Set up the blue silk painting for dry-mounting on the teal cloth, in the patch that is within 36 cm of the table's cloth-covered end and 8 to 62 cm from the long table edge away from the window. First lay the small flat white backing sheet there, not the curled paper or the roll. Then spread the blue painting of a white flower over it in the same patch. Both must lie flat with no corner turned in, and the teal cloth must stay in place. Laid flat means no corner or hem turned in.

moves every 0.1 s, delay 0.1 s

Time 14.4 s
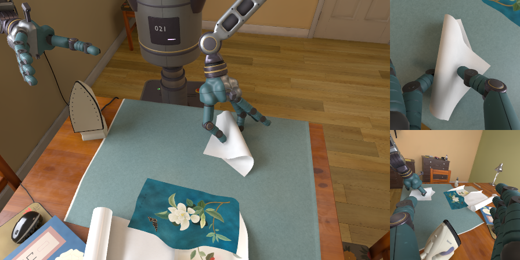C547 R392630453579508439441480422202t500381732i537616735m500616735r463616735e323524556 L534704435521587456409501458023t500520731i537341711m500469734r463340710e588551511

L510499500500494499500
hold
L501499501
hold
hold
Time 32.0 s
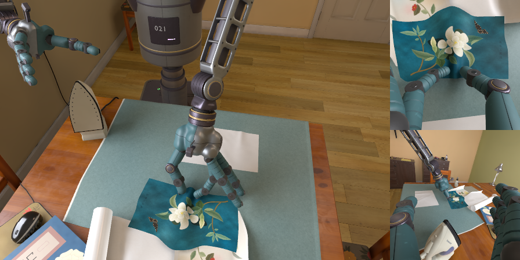C547 R392630453579508439441480422202t500381732i537616735m500616735r463616735e323524556 L497707377485586452404499528024t500527732i537337708m500474734r463336706e543551489

Lt500495500m500504500
Lt500495500m500504500
Lt500499500m500504500
Lt500501500m500505500
hold
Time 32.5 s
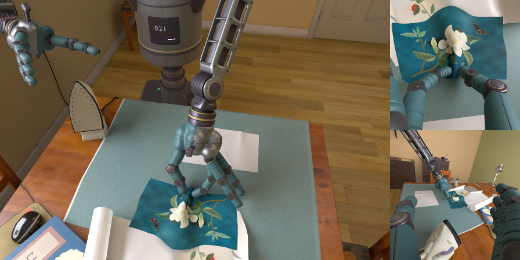C547 R392630453579508439441480422202t500381732i537616735m500616735r463616735e323524556 L497707377485586452404498528015t500523732i537337708m500480734r463336706e543551489

L503501502m500505500
L502498502m500505500
L502494502500500498500m500505500
L501489502m500505500e489492499
L499484502499500498500m500505500e489488500
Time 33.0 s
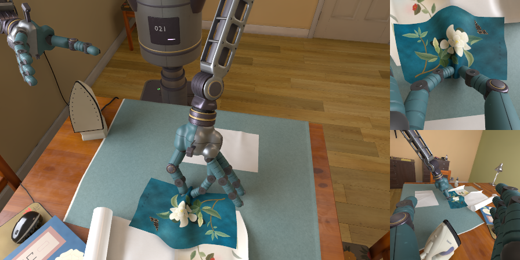C547 R392631452579508439441480422202t500381732i537616735m500616735r463616735e323524556 L498706377486587452404499528010t500524732i537337708m500486735r463336706e543550490

L499480502499500497500m500505500e491487501
L500480502500500496500m500506500
L500483501500500497500t500498500m500502499
L500487501500500498500t500493498i500501501m500510496r500504504
L500493502t500487496i500506505m500517492r500510508
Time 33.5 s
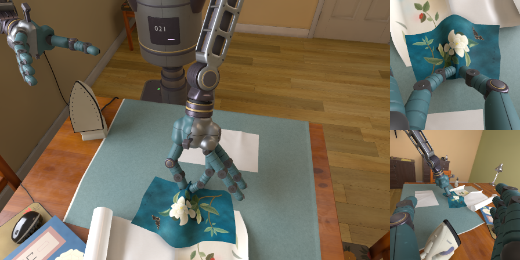C547 R392630453579508439441480422202t500381732i537616735m500616735r463616735e323524556 L498698377489587451404504528007t500525732i537337708m500490736r463336706e538542491

Lt500485494i500511509m500520490r500510508
Lt500487495i500511509r500510508
Li500510508r500510507
L501499502i500510507r500510507
L503498506500501500500i500509506r500511507
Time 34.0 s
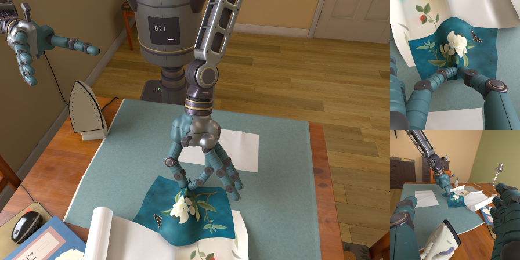C547 R392630453579508439441480422202t500381732i537616735m500616735r463616735e323524556 L498697377490587451404504528000t500522732i537349718m500494734r463349717e538541491

L506498510500503500500r500511507
L513496518500506501500i500507504r500511506
L517496525500509502500i500508504r500511506
L522496531501510502500i500508504r500510505
L521497532501510502500i500507504r500510505
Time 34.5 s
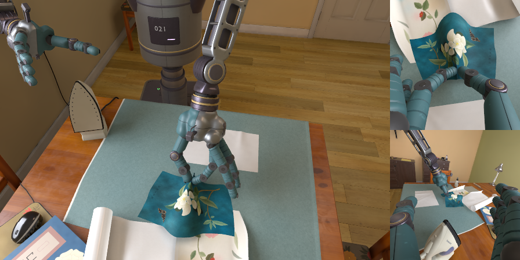C547 R392631452579508439441480421202t500381732i537616735m500616735r463616735e323524556 L502696383486587452406504535000t500522732i537362726m500494734r463366727e544537493

L522497533501509502500i500508504
L520498533501507503500
L520498533
L517500534i500504501e502485507
L510501528502499501500e474480498
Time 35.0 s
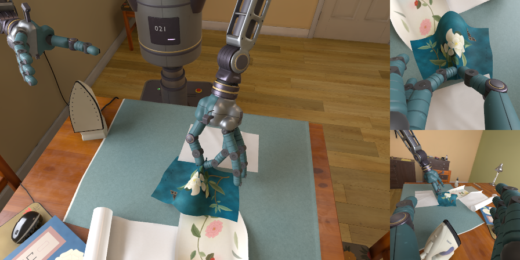C547 R392630453579508439441480421202t500381732i537616735m500616735r463616735e323524556 L512695398477586455411501547000t500522732i537372731m500494734r463375732e561532501

R500499501 L507501521502497500500e459481493
L506501517501496500500e451481491
L506499515500497499500e463487494
L506500515501497499500e477493497
L508500516501496499500e478493498
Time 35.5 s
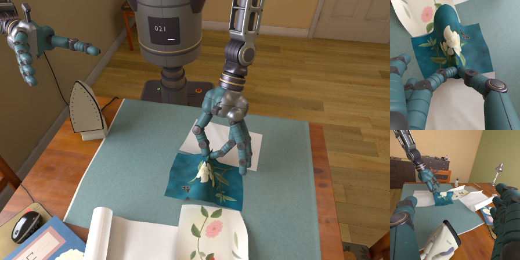C547 R392631452579508439441481422202t500381732i537616735m500616735r463616735e323524556 L517695407477586454410499543000t500522732i537376732m500494734r463376732e544521500

L511500522501493499500e470491498
L512499524500492499500e469492498
R501498501 L510499519500493499500e476495498
L507500512e486499498
L504500505501498499500e494502498
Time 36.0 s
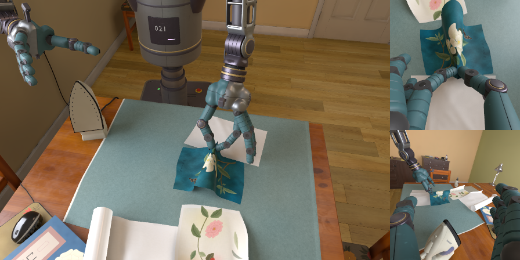C547 R392631453579508439441480422202t500381732i537616735m500616735r463616735e323524556 L522695416483586452406500534000t500522732i537375732m500494734r463376732e532516499

hold
hold
hold
L500498501
hold
